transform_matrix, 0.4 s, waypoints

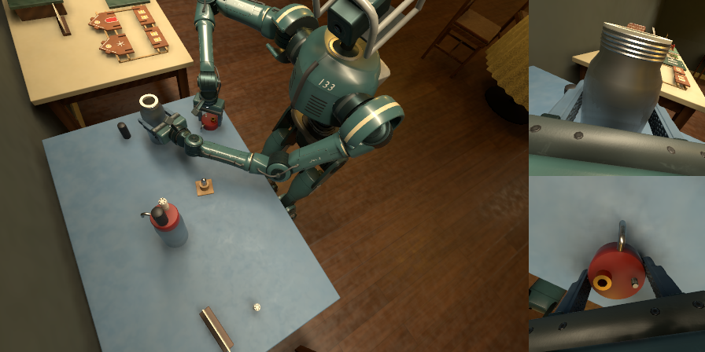R 351 -236 884, 0 0 -100, 72 -69 0, 72. L 560 -266 983, 37 -92 -8, -93 -37 -1, 79. Base. Camera 625 421 1768, -35 -33 -88, -85 50 15
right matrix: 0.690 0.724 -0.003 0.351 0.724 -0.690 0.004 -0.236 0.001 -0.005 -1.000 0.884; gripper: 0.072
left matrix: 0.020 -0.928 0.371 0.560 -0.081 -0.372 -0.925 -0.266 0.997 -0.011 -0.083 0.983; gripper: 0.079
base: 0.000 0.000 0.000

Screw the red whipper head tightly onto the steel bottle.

right matrix: 0.690 0.724 -0.002 0.351 0.724 -0.690 0.004 -0.236 0.001 -0.004 -1.000 0.895; gripper: 0.060
left matrix: 0.022 -0.928 0.371 0.559 -0.081 -0.372 -0.925 -0.266 0.996 -0.010 -0.083 0.983; gripper: 0.068
